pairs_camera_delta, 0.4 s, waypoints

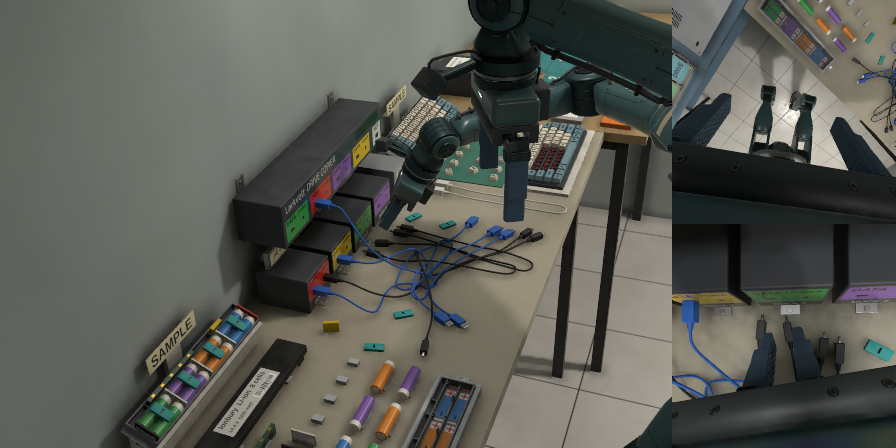R 101 -10 1630, -43 71 56, 22 -52 82, 20. L 182 -46 911, 7 85 52, -6 -52 85, 110. Base. Camera 915, -7 -85 -52

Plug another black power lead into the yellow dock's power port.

R: position x=-6 y=+41 z=+30 rotation rx=+0.1 ry=+1.5 rz=+0.8 | L: position x=+0 y=+0 z=+0 | base forward=+0 left=+0 turn_left=+0.0
